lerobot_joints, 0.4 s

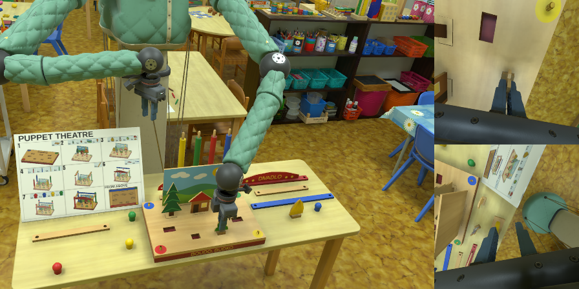R joints 52 43 -72 129 -118 99 136, 543 -110 318, 0 0 -100, -84 -54 0, 32. L joints 66 17 -98 58 77 -65 -47, 905 67 67, 0 0 -100, 100 -4 0, 5. Torso joints 911. Camera 1790 -392 1006, -77 35 -53, 35 93 11
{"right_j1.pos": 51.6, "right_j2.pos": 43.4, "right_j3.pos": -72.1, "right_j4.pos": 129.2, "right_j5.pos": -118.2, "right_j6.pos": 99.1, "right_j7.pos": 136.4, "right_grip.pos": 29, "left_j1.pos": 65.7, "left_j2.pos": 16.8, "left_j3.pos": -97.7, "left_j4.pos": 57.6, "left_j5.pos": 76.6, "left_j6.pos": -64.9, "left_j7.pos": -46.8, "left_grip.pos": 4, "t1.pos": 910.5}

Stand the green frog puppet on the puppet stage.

{"right_j1.pos": 51.6, "right_j2.pos": 43.4, "right_j3.pos": -72.1, "right_j4.pos": 129.2, "right_j5.pos": -118.2, "right_j6.pos": 99.1, "right_j7.pos": 136.4, "right_grip.pos": 29, "left_j1.pos": 65.0, "left_j2.pos": 16.0, "left_j3.pos": -97.5, "left_j4.pos": 55.9, "left_j5.pos": 76.4, "left_j6.pos": -64.3, "left_j7.pos": -47.6, "left_grip.pos": 0, "t1.pos": 910.6}
